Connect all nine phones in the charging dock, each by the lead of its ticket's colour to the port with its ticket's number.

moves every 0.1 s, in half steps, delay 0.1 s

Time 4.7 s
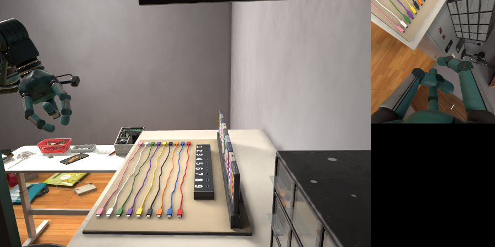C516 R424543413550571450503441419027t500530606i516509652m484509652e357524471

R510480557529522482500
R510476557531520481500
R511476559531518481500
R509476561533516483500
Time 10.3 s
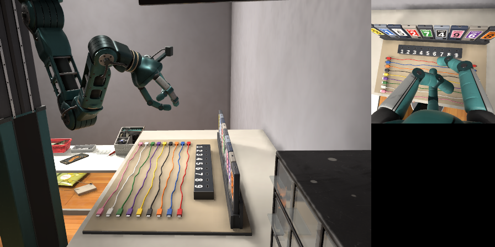C516 R489543459561579511464540416027t500530606i516509652m484509652e415553468

hold
hold
hold
hold
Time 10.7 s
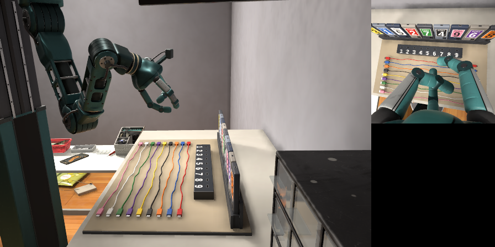C516 R489544458561579511464540416027t500530606i516509652m484509652e415555468

R524516534505490505500
R545530566511482512500
R554538589512478516500
R548538590512478516500
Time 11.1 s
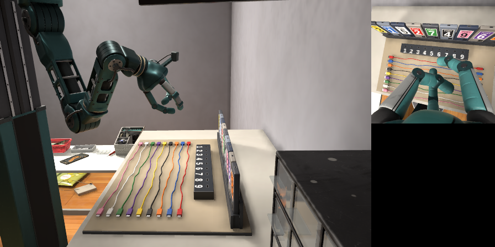C516 R493547465557580518467542415027t500530606i516509652m484509652e418554470

R542540591511478514500
R536540590509478514500
R528544592507478515500
R525544595507480515500
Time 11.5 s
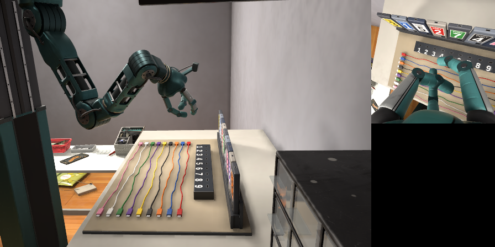C516 R502555484544584532476545414027t500530606i516509652m484509652e425553475

R521548596507480515500
R514548595505480515500
R508552592503480516500
R501554592503482516500
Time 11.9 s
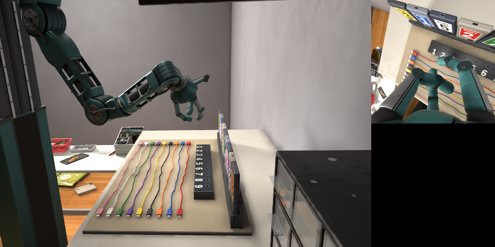C516 R506565503529587541483547413027t500530606i516509652m484509652e430552482

R495558591503482514500
R490562588501482514500
R487568581501484512500
R483574571501486512500
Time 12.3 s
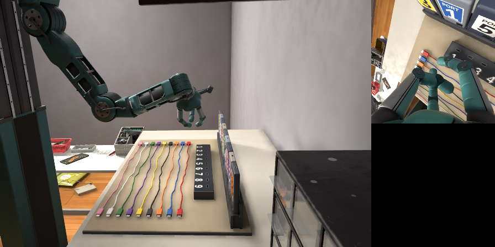C516 R505577522513588545490547412027t500530606i516509652m484509652e433551489

R481578553500490508500
R483572534497492507500
R489548517
R497518505
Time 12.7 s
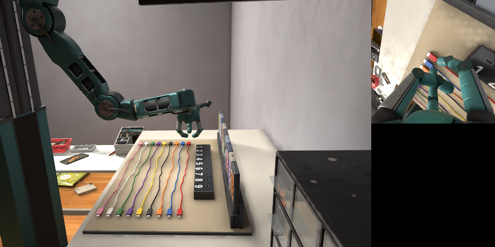C516 R502592534503589546494546411027t500530606i516509652m484509652e433551494

hold
hold
R500514500
R500528500500498500500
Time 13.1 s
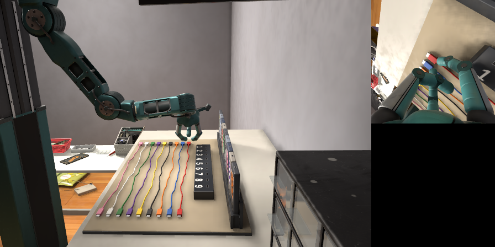C516 R501595534503589545494545411027t500530606i516509652m484509652e433551495

R498530500
R500522500
R500512500
R502504500
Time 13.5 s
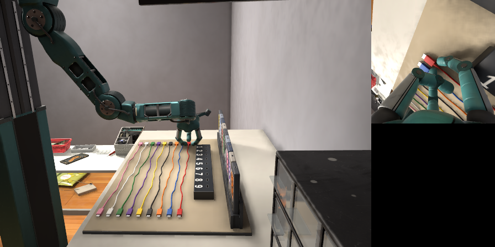C516 R501601535502589545495545411027t500530606i516509652m484509652e433551495

R508500498
R516500499
R522500499
R522500499
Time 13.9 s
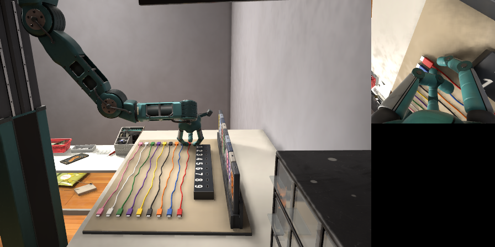C516 R503601534502589545495545411027t500530606i516509652m484509652e435549495

R522498499
R520498498
R512494499
R502486500
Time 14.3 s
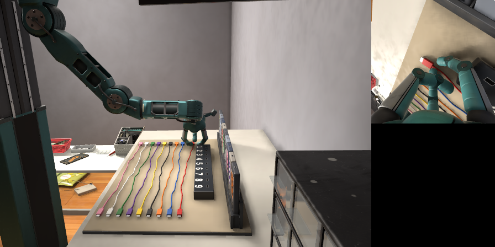C516 R507600534502589545495545411027t500530606i516509652m484509652e440546494

R493476504
R489472506
R493480508
hold
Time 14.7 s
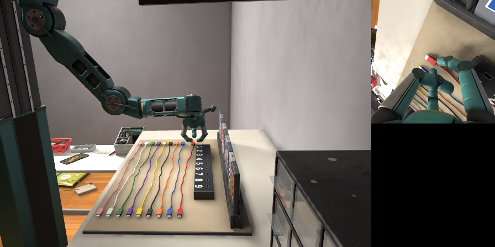C516 R506596535502589545495545411027t500530606i516509652m484509652e439547495

hold
R500500500
hold
hold
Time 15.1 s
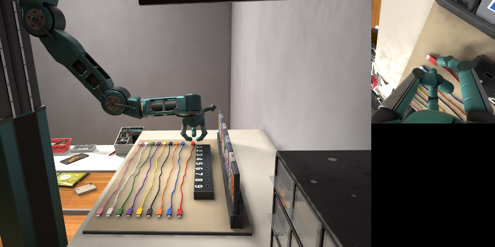C516 R506595535502589545495545411027t500530606i516509652m484509652e438547495

R497504505502498498500t500489511i502501492m498501492
R496508509502494498500t500463526i504502484m496502484
R496510511500492500500t500455528
R498510511500492500500t500465518
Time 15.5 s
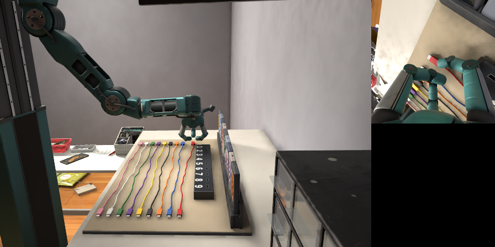C516 R506596536502589546498546411014t500508625i516509641m484509641e438547495

R496510511500492500500t500478508
R496512511500494500500
R497516507500496500500t500494502
R498524502
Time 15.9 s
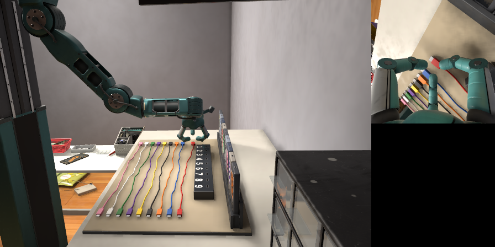C516 R505599539499589546502546411027t500478638i519511636m481511636e440545496

R500524500t500500499
R500522500
R500516500
R500512500t500500499
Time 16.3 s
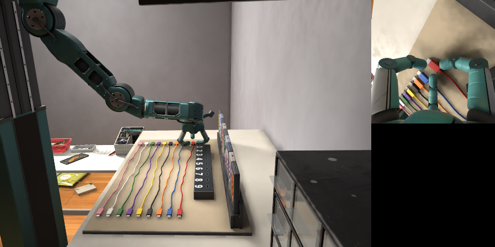C516 R505604539499589546502546411028t500477637i519511636m481511636e442544496

hold
hold
hold
Rt500506500i495497500m504497500
R500502500t500510500i491495500m509495500
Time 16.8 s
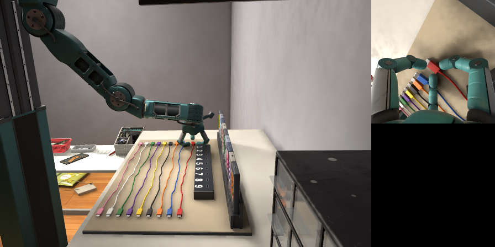C516 R505604539499589546502546411028t500478636i519511636m481511636e442544496

Rt500505497i494496496m506496496
Rt500510493i485491489m515491489
Rt500514488i478487479m522487479
Rt500515489i475486476m525486477
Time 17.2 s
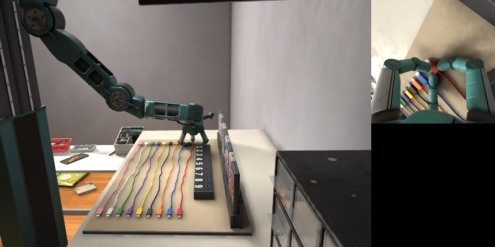C516 R505605539499589546502546411014t500489632i515509636m485509636e442544496

Rt500509494
Rt500502501
Rt500499503
Ri475486477
Ri476486478m523486479
Rt500498501i477487480m522487481
Rt500498502i478487481m521488482
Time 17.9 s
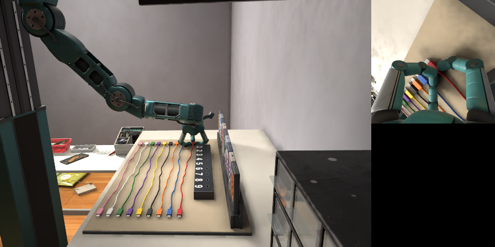C516 R505605539499589546502546411007t500499626i515509636m485509636e442544496

Rt500498502i479488482m521488483
hold
Rt500499500
hold
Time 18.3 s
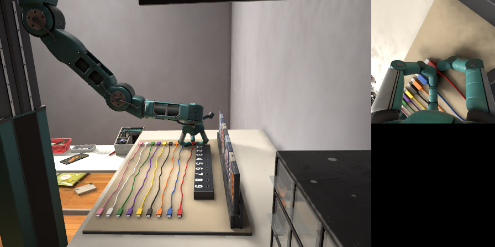C516 R505605539499589546502546411009t500497628i515509636m485509636e442544496

Rm520488483
Rt500501499i479488481m521488481
Ri477487480m522487480
Rt500502499i477487479m523487480
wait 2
Rt500499501i478487480m522487481
Ri479488481m521488482
Rt500498501i479488482
Rm520488483
hold
Rt500501500i479488481m521488482
Rt500501499i478487480m522487481
Rt500502499m522487480
Rt500501499
Rm522487481
Rt500499501i478488481m521488482
hold
Rt500498501i479488482
Rm520488483
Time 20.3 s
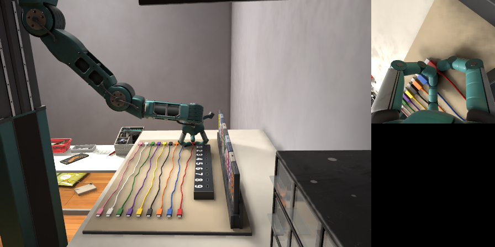C516 R505605539499589546502546411009t500497628i515509636m485509636e442544496

hold
Rt500501499i478487481m521488481
Rt500502498i477487479m523487479
hold
Rt500501499
Rt500500501
Rm523487480
Rm522487480
Ri478487480m522487481
Ri478487481m521488481
Rt500499500i479488481m521488482
Rt500499501i479488482
Rm520488483
Rm521488482
Rt500500499i479488481
Rt500500499
hold
Ri478487481m522488481
Rt500517494
hold
Rt500517493
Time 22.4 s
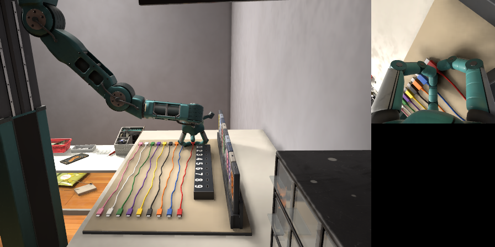C516 R505605539499589546502546411007t500500627i515509636m485509636e442544496

Rt500516488
Rt500516485
hold
hold
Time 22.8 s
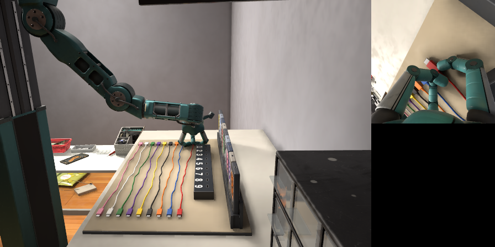C516 R505605539499589546502546411022t500524613i515509637m485509636e442544496

hold
hold
hold
R499474488
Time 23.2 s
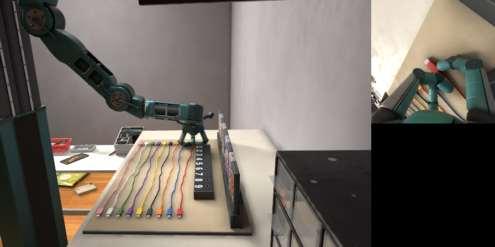C516 R505605539499589546502546411026t500529607i515509637m485509636e442544496

R498444474499500496500
R499428465500500480500
R494430462498500464500
R492436465499500449500
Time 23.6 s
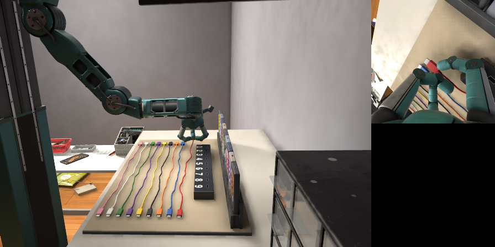C516 R505596535504589545505545411026t500529607i515509637m485509636e437548495

R493446469498500443500
R495458475498498441500
R497464476498498441500
R499468478498500441500
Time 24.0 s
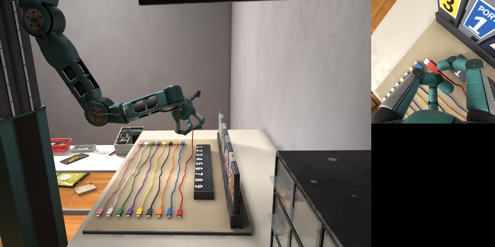C516 R504584528537582543521538410026t500529607i515509637m485509636e423557493

R499470478498500441500
R498474480498500441500
R498478480498498441500
R500482482494496442500
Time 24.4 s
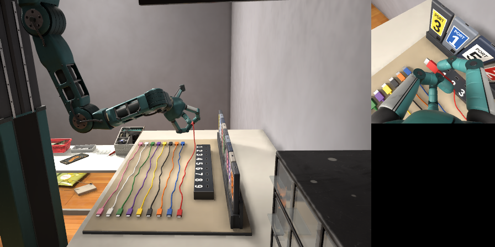C516 R505577523567561542534524409026t500529607i515509637m485509636e409562493

R502484481490494443500
R502486483484494444500
R502488483478494445500
R502490483474496446500
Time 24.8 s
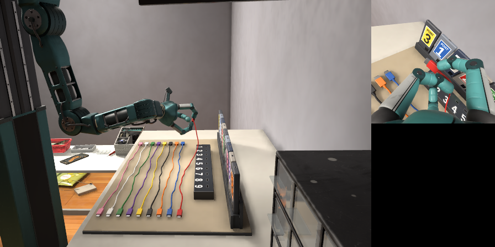C516 R506573520585533541543501410026t500529607i515509637m485509636e400564493

R502492481471498449500
R504494483467500452500
R506496482464502455500
R508498482459506460500
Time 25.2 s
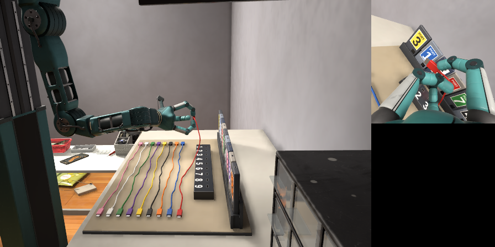C516 R506570516592510538539467414026t500529607i515509637m485509636e396564494

R508500480456510467500
R508502482451512480500
R508506482446516495500
R510506481444518508500
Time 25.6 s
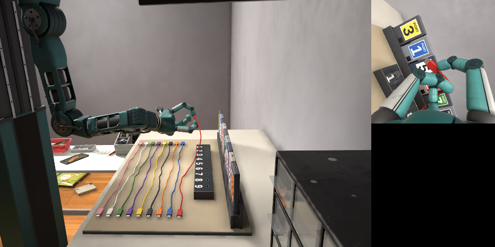C516 R508570512595499532524435428026t500529607i515509637m485509636e393565495

R510510481446518514500
R511514483447516518500
R511520483445514520500
R513524485445512520500
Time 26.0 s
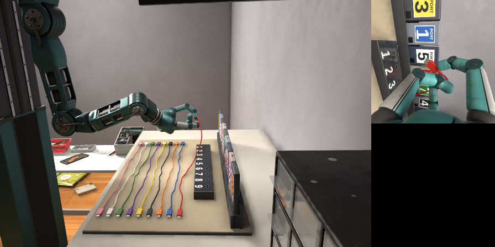C516 R510573508597517518523414455026t500529607i515509637m485509636e395565495

R513528485445510522500
R514538487448508524500
R518548488450506523500
R521558491465504516500
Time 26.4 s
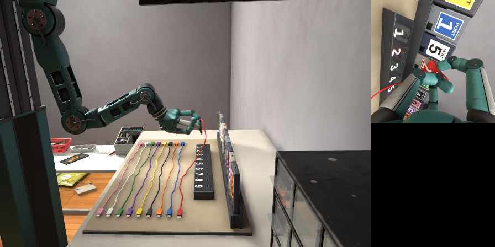C516 R512579504593536502535407488026t500529607i515509637m485509636e402563497

R522564495
R514552497
R506528499
R500508500
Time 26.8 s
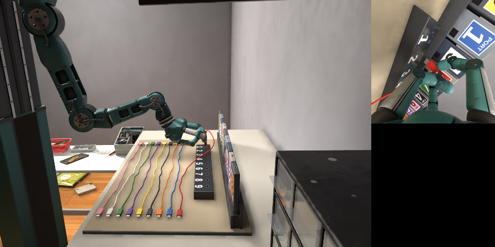C516 R516591503591542494542409501026t500529607i515509637m485509636e407562499

R498504500500500500500
hold
hold
R500502500
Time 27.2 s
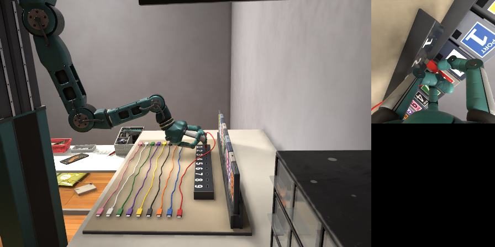C516 R516593503591542494542409501026t500529607i515509637m485509636e407562499

R500504500
R498506500
hold
R498502500
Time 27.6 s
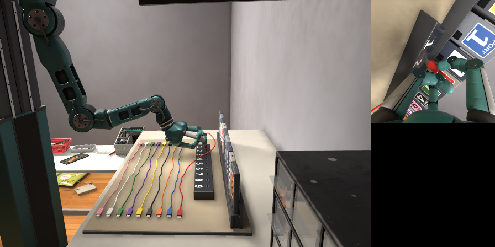C516 R516593503591542494542409501026t500529607i515509637m485509636e406562499

R500502500
R502502500
R503502497
R502502498
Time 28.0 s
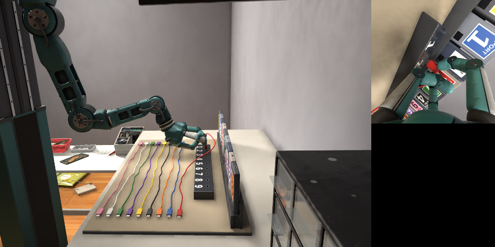C516 R516594503591542494542409501026t500529607i515509637m485509636e406562499

R498502500
R498504500
R500506500
hold
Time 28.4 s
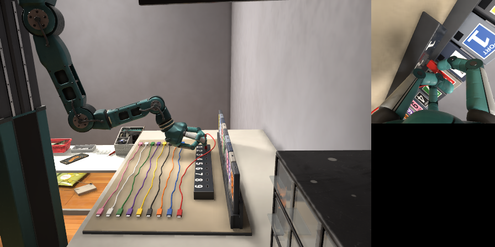C516 R516594503591541494542409501026t500529607i515509637m485509636e406562499

hold
hold
R500506500
R500508500500500502500
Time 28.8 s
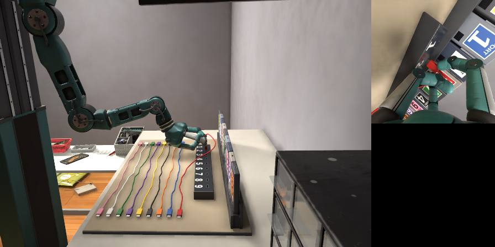C516 R516594503591541494541409501026t500529607i515509637m485509636e406562499

R500510500501500504500
R500510500499500506500
R500512500499500506500
R500514500
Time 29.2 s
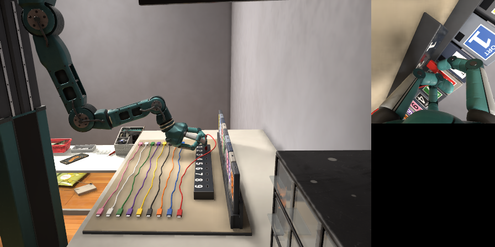C516 R517595503590543494543410501026t500529607i515509637m485509636e407562499

R498516500501500504500
R498516500
R498516500
R498514500
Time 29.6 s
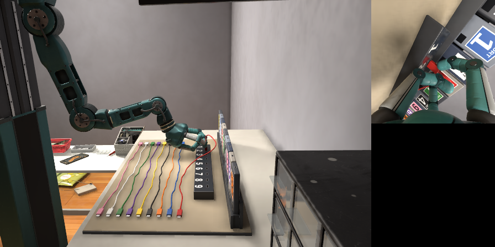C516 R517596503590544494544410501026t500529607i515509637m485509636e408562499

R498514498
R498514498
hold
R498514500
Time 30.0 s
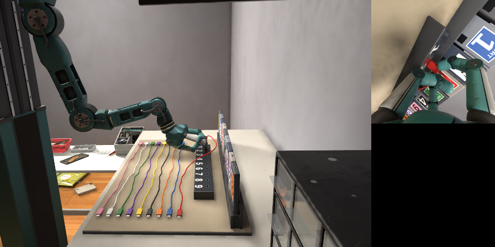C516 R517596503590544494544410501026t500529607i516509637m485509636e408562499

hold
hold
R496508501t500499500
R496502501i485492490m514492490
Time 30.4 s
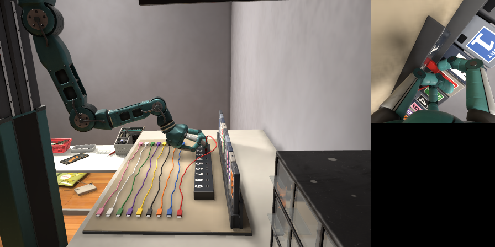C516 R517596503590544494544410501026t500529607i516509637m485509636e408562499

R498500500
hold
hold
Ri501501501m499501501
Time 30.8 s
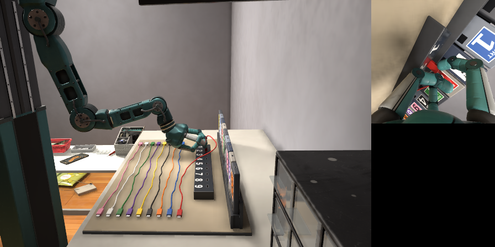C516 R516596503589545494545411501025t500528607i515509637m485509636e408562499

Ri499499500m501499500
Rt500500499
Ri499500500m501500500
Rt500499500
hold
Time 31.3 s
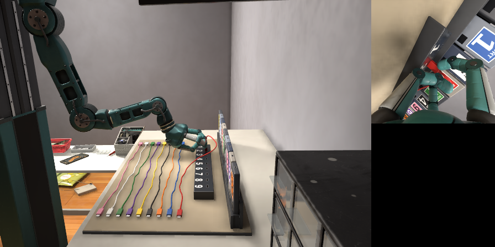C516 R516596503589545494545411501026t500528606i516509638m485509637e408562499

hold
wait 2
R478496501t500501498i498499501m502499501
R457488501502502500500t500501497
R452478504513510501500i498499501
